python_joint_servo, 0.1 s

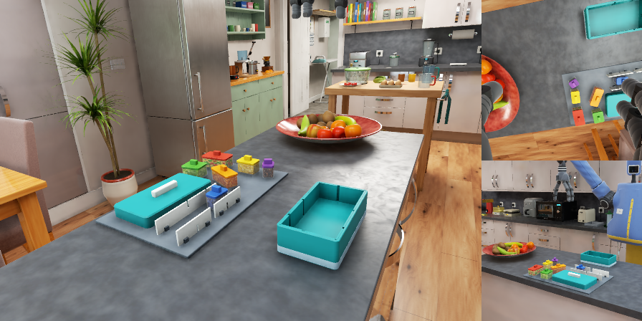R joints 150 25 -128 105 -71 49 70, 680 -146 457, 0 0 -100, 0 100 0, 144, tips 0 -84 177, 15 82 179, -15 82 179. Torso joints 712. Base. Camera 212 581 387, 69 -64 -34, -69 -72 -6
arm.servo_j([2.622, 0.443, -2.230, 1.835, -1.239, 0.854, 1.216])
arm.gripper.move(0.144)
arm.move_thumb(0.000, -0.084, 0.177)
arm.move_index(0.015, 0.082, 0.179)
arm.move_middle(-0.015, 0.082, 0.179)
torso.move(0.712)
base.move(0.000, 0.000, 0.000)

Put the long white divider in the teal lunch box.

arm.servo_j([2.584, 0.402, -2.198, 1.805, -1.228, 0.848, 1.243])
arm.gripper.move(0.129)
arm.move_thumb(0.000, -0.075, 0.176)
arm.move_index(0.015, 0.072, 0.178)
arm.move_middle(-0.015, 0.072, 0.178)
